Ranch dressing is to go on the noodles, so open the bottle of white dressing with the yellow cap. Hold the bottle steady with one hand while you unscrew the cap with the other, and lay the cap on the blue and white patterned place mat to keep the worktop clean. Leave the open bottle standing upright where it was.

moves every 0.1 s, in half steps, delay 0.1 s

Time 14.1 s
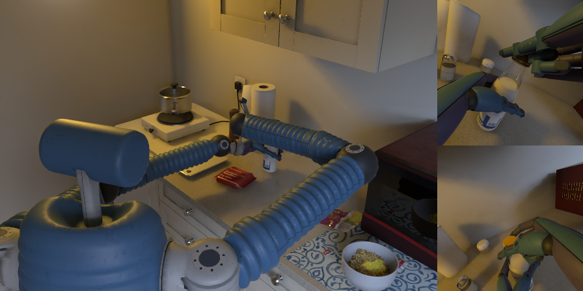C526 R545693669506553585600499494011t516534646i516576641m506542574r491533561e590656529 L554719658588534467465500406029t516474648i523425640m505434642r490419637e397708584

Rm500499498r500501497
hold
Lt501456490m500516495
Rt504542488r500502499
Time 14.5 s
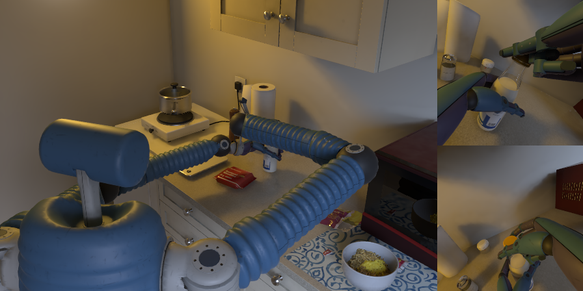C526 R545693669506553585600499494011t516534646i516576641m506542573r491534558e590656529 L554719658588534467465500406029t516474648i523425640m505434642r490419637e397708584

R501496497498488501500
R501496497498476501500
R505496496499466503500
R505494496499462503500e539514451
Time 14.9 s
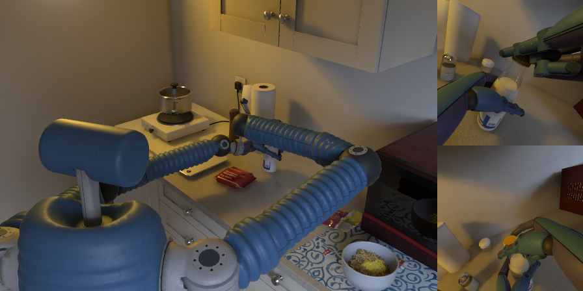C526 R545694669497553585600498504011t517534646i516577641m506543572r491536557e595658523 L554719658588534467465500406028t516472648i523425640m506433642r490419637e398707584

R505494496499460503500i506443473m500498499
R503494497499456503500
R503494497501454502500e536514448 Lt498457489
R505494496502456504500t501541489m500498499
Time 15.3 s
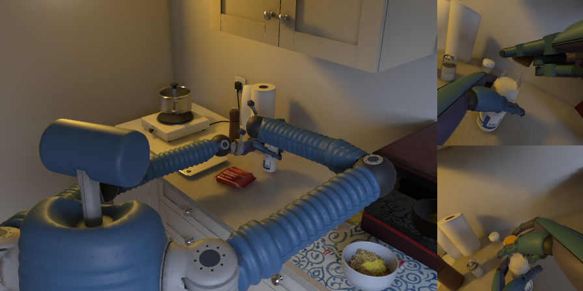C526 R544694668472553580594498535010t519535646i514579640m507541570r491536557e602660514 L554718659588534468466499406029t518473648i522425640m505434642r489420637e397707584

R504494498500456504500
R504496498497454503500t499540488i507441474m500498499 Lt498455490m500515495
R502496499499452503500e515498471
R501496497500452504500m500498499
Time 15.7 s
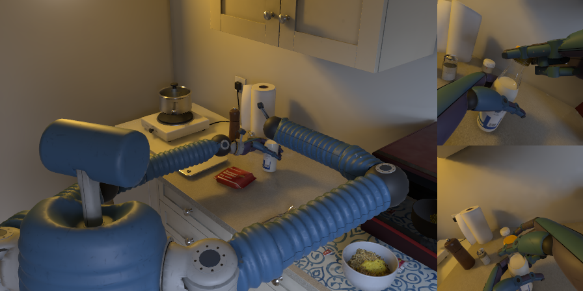C526 R544694667453554570583498556008t519537646i514579640m507540568r491536557e606661507 L554718659588534468467499406032t517476647i522424640m505433642r489420637e397706585

R501496497498452505500
R499496498497456503500 Lt497455491r500507499
R497494499499470503500
hold
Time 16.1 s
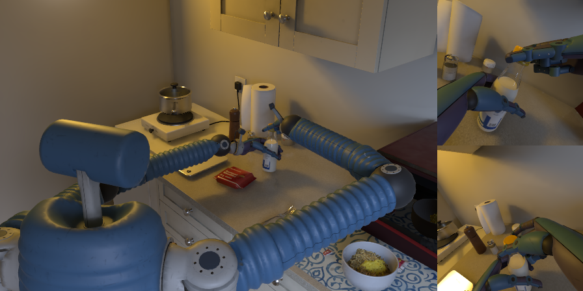C526 R544694666435554554564499577010t517535646i516578640m507541569r491536557e607658504 L554718659588534468466499406029t517473647i522424640m505434642r489420637e397707584

Lt497457489r500508499
hold
Rt500531493i503454484m500498499
Rt500511499i501484498m500499500 Lt498456490
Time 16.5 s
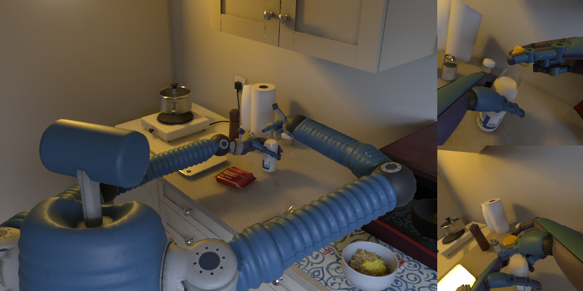C526 R544693666433553552561499579010t517535646i516578640m507541569r491536557e607658504 L554718659588534467466498406031t516475647i522424640m505433642r489420638e397707584

Rt500499500i498501500m500500501
Ri498503499m500501500
Rt500501500i499502499
Ri500501499
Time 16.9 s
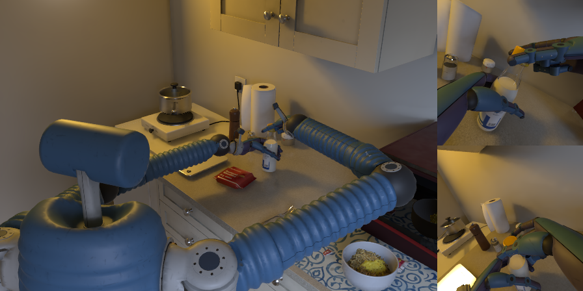C526 R544693666433553552561499579016t517530646i516579641m506540569r491536557e607657504 L554718659588534467465499406032t515476647i522424640m505433642r489420638e397708584

Rt500501500i499503499m500500501r500500501
Rt500492499i500507500m500497504r500498504
Rt499481498i499510501m500495508r500498506
Rt499475496r500498506
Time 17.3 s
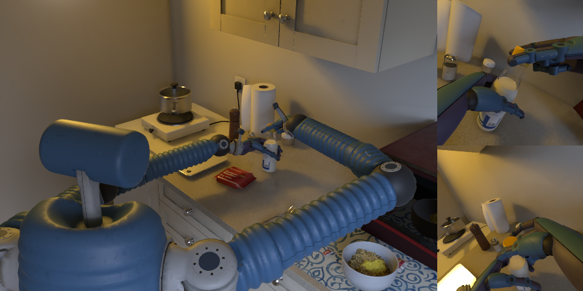C526 R544693666433553552561499579025t517522646i516585641m506539571r491535560e607657504 L554718659588534467466499406032t514476647i522424640m505433642r489419638e396708584

Rt498479496i499504501m500496510r500498507
Rt499492499i500500501m500497510r500498506
Rt499499500i500498501m500499509r500498505
Rm500501507
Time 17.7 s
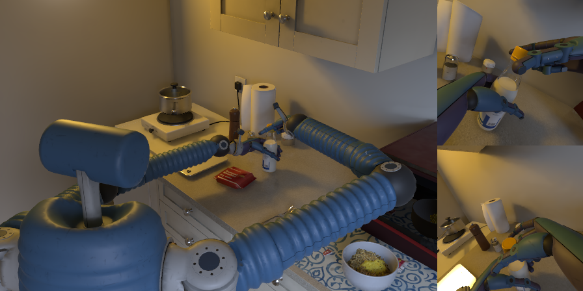C526 R544693666433553552561500579045t516501643i515589642m506533581r491532569e607657504 L553718659589533468466500406032t513476647i522424640m506433642r490419638e396708584

Ri500498500
R494498501i500498500 Lt502455491m500514496
Ri500497500
Ri500497500
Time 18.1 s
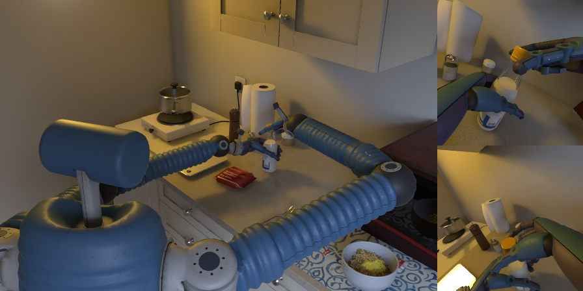C526 R544693666433553552561500579043t516502643i515587642m506533582r491531570e607657504 L553718659589533468466500406030t514474647i522424640m506433642r490419638e396708584

Ri500497500
Ri500497500m501501503
Ri500497500
Ri500497500 Lt502456490
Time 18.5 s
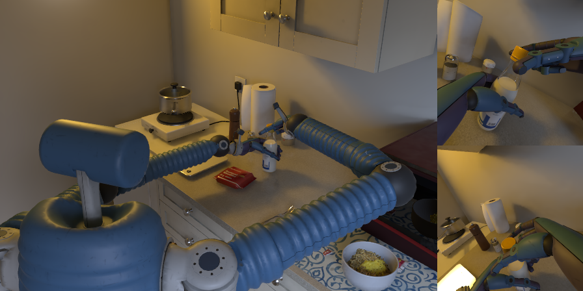C526 R544693666433553552561500579041t516502643i515582642m507534582r491531570e607657504 L553718659589533468466500406030t514473647i522424640m506433642r490419638e396708584

Ri500497500m500502502
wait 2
Rm499501502
R493498499
R490496492494498492500m500501501
R486492489488500483500
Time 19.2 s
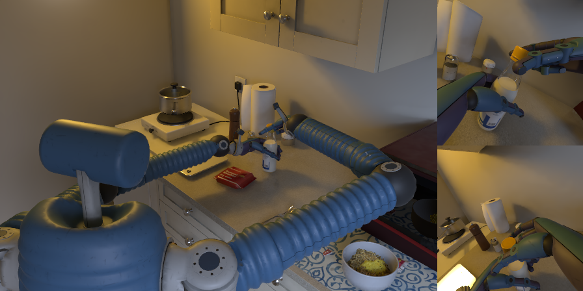C526 R544693665435557550561500579041t515502643i515580642m507535582r491531570e607656504 L553718659589533468466500406029t514473647i522424640m506433642r490419638e396708584

R487482491483500477500m500500501e481458517
R491474495479498472500m500499500e474450525
R495466498477498469500e468444530
R497468499477500469500
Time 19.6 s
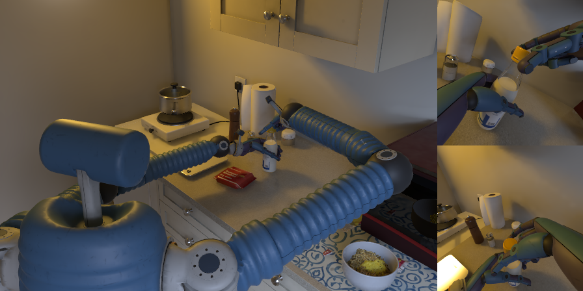C526 R544691664446573541560500580040t515502643i515580643m507535582r491531570e602646507 L554718658589533468466501406029t514473647i523425640m506433642r490419638e396708584

R501466502477500469500m500499499
R503468503477500469500 Lt504457490
R499474503477500469500
R499480503477500469500m500500499
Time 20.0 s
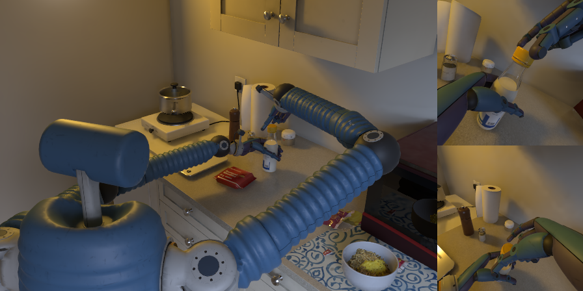C526 R546686664467591526560500580040t515502643i515580642m506534581r491531570e595637514 L554719658588534468466501406030t514474647i523424640m506433642r490419638e397708584

R500484504477500469500e448458546
R501482506477500469500
R498480505478500471500
R498484505478500471500
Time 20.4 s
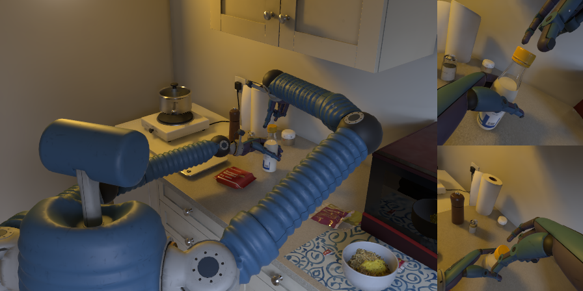C526 R547683665487599509560500580040t515502643i515580642m506535581r491531570e584628522 L554719658588534468466501406030t514474647i523424640m506433642r490419638e397708584

R498482505481500473500
R496486506486500478500
R496490502492500488500
R497494499498500495500
